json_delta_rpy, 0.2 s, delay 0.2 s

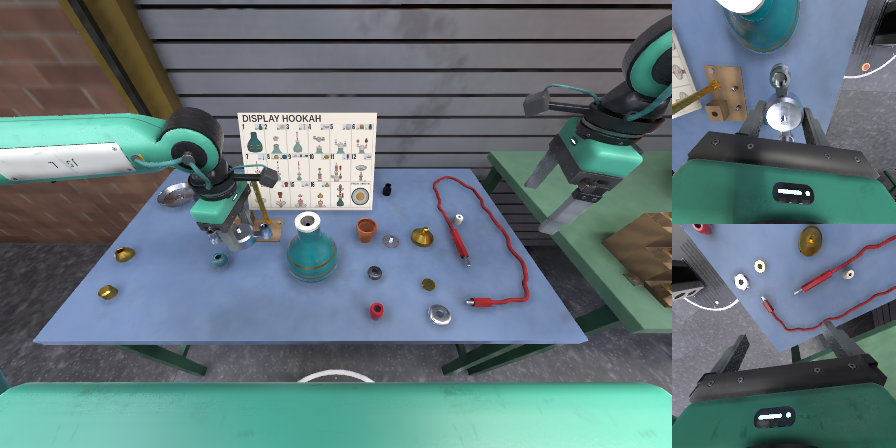R 420 -356 281, 0 0 -100, 94 -34 0, 110. L 432 200 178, 0 0 -100, -99 13 0, 53. Base. Head 0 48. Camera 133 0 544, 67 0 -75, 0 -100 0

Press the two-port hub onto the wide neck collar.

{"right": {"position": {"x": -0.1, "y": -0.4, "z": -0.1}}, "left": {"position": {"x": 7.5, "y": -33.4, "z": 10.5}, "rotation": {"roll": 0.1, "pitch": 0.2, "yaw": -2.0}, "grip": 0.39}}
